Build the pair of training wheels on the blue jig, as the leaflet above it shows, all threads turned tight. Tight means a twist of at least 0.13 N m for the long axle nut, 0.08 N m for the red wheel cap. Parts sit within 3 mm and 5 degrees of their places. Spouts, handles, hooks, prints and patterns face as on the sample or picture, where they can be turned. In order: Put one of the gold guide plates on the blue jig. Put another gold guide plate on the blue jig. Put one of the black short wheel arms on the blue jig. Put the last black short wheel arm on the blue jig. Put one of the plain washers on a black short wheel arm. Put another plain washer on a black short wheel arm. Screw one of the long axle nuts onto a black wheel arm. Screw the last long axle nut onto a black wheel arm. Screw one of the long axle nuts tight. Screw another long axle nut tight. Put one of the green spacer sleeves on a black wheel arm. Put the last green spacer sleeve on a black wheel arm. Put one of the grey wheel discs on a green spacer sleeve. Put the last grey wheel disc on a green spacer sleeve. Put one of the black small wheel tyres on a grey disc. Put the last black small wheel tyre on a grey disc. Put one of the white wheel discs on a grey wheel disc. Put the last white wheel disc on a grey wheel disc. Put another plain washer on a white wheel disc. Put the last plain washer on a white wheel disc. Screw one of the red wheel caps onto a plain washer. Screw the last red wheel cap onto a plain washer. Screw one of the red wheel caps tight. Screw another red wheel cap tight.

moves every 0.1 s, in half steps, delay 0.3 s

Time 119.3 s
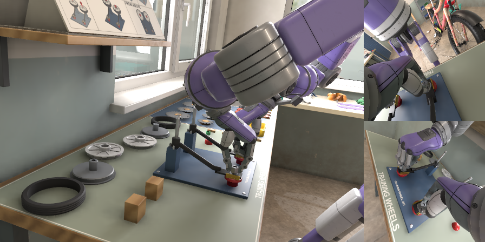C516 R553577449501600500401501487004t515533624i516559625m507545563r490542556e631524505 L541577414500600500408500540004t516466624i516441625m507455562r490458556e526510358

L502498504
hold
Rt503516495i503483494 Lt500484495i503517494
Rt500501500i500498500 Lt500499500i500502500
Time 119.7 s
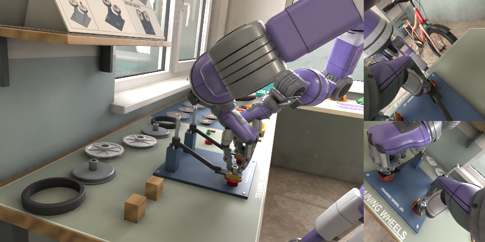C516 R553577449500600500400500508004t515533624i516559625m507545563r490542556e634528498 L541577414500600500418500557003t516466624i516441625m507455562r490458556e525510362

Rt500499500i500501500 L502500502t500501500i500499500
Rt500498500i500501500 Lt500501500
R500502500500480500500i500501499 L502500502500482500500t500502499i500499499
R500502500500438500500t500497500i500501499 L502500502500440500500t500502500i500498500e503502460
R500500500500406500500t500494500i499506499m500499503r500499503 L500500500500406500500t499506500i499494500m500500502r500501503
